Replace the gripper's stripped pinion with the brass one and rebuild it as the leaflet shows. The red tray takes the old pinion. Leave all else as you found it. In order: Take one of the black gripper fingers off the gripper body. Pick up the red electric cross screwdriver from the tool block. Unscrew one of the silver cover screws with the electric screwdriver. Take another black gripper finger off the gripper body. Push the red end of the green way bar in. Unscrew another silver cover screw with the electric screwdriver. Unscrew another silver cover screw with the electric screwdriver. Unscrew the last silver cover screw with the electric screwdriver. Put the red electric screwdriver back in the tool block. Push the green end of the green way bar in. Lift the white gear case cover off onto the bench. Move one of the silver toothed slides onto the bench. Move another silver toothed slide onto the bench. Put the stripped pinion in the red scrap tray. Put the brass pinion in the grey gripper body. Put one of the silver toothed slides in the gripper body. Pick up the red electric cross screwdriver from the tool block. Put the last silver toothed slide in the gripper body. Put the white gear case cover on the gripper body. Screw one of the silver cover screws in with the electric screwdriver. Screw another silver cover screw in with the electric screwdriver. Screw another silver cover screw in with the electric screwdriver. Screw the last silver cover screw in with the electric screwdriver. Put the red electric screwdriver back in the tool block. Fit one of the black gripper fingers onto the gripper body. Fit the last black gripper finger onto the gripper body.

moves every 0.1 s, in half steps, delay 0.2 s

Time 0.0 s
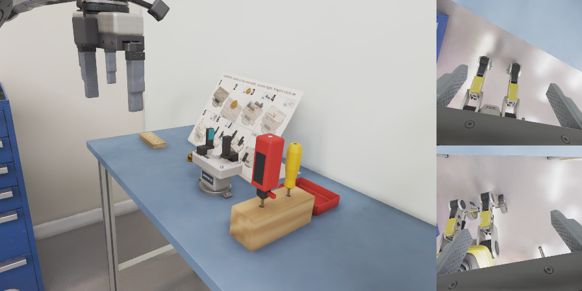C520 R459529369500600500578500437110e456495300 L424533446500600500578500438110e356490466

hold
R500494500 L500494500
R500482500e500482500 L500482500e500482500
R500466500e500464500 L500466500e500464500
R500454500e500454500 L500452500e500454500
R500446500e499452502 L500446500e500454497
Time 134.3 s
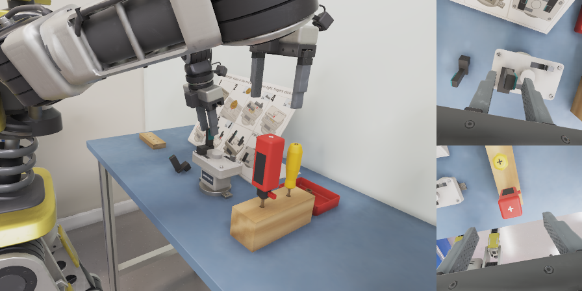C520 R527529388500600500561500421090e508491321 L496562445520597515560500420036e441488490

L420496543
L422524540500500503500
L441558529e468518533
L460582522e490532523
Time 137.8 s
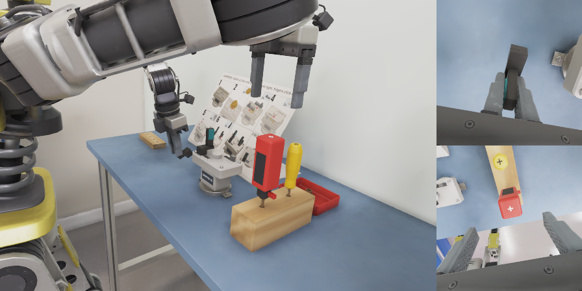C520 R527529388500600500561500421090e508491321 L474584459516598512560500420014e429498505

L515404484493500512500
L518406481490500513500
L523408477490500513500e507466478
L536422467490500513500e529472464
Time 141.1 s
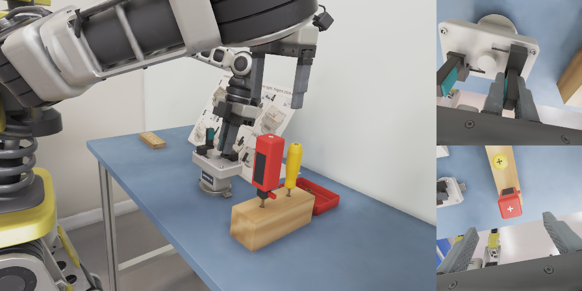C520 R527529388500600500561500421090e508491321 L507572430481597486560500420014e455505472

L499522502
hold
hold
L500514500
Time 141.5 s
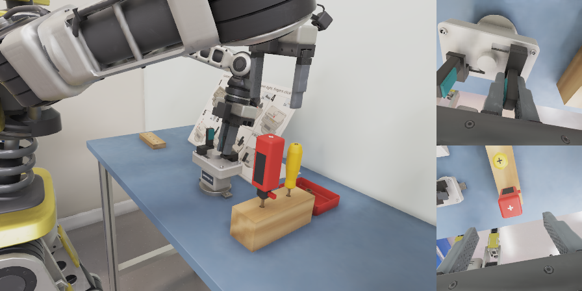C520 R527529388500600500561500421090e508491321 L507572430482597486560500420014e455506472

L500510500
L500504500
L500500500
L500496500
L500494500
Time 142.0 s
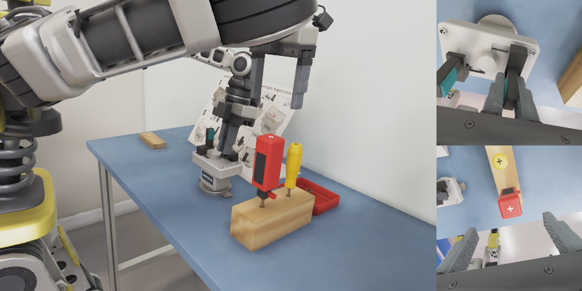C520 R527529388500600500561500421090e508491321 L507572430481597486560500420014e455506473

hold
L500494500
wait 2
L500496500
L500498500500500500522
hold
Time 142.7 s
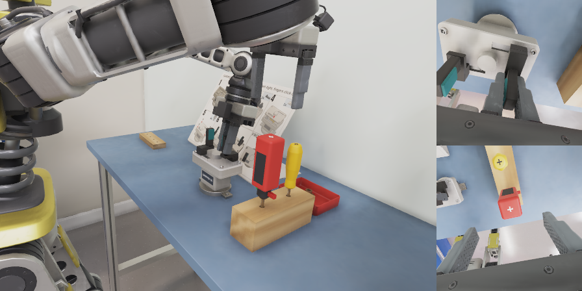C520 R527529388500600500561500421090e508491321 L507572430481597485560500420014e455506473

hold
hold
hold
L500502500
hold
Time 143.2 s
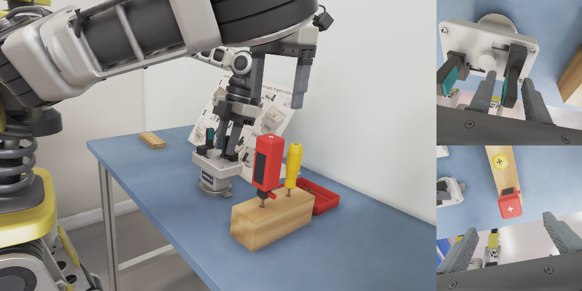C520 R527529388500600500561500421090e508491321 L507571430481597485560500420036e455506473

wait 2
L505478504
L509454507
L511438509
L511434509500500500540
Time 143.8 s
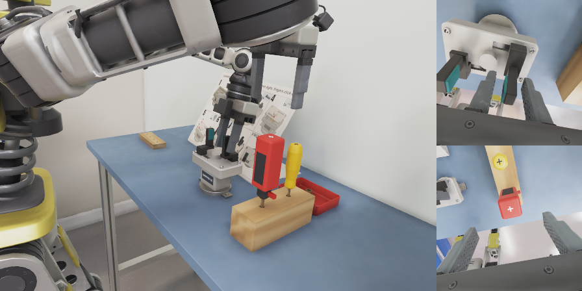C520 R527529388500600500561500421090e508491321 L508568430481597485560500420036e455505472

L508428506500500500540e497462490
L503428502500500500540
L502438501500500500524
L500452500
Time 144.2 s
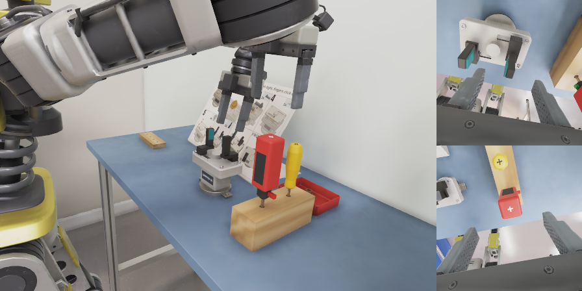C520 R527529388500600500561500421090e508491321 L509553432481597485560500420076e455499471

L500474500
L500492500
hold
hold
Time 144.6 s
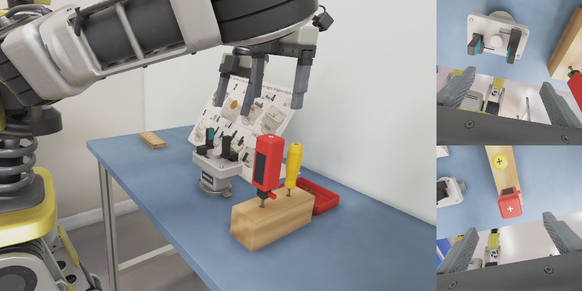C520 R527529388500600500561500421090e508491321 L509545432481597485560500420090e454494470

hold
hold
hold
hold
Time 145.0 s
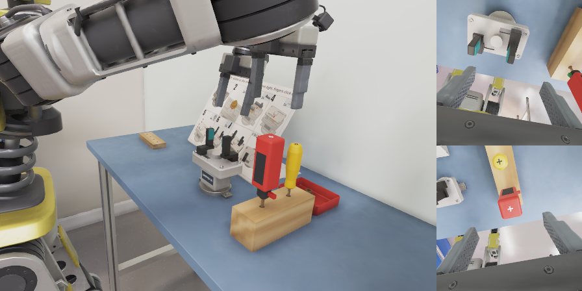C520 R527529388500600500561500421090e508491321 L509545432481597485560500420090e454494470

hold
hold
hold
hold
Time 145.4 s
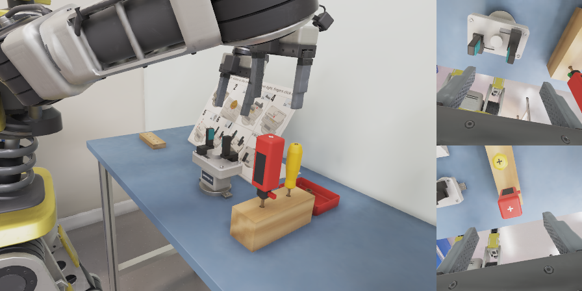C520 R527529388500600500561500421090e508491321 L509545432481597485560500420090e454494470

done
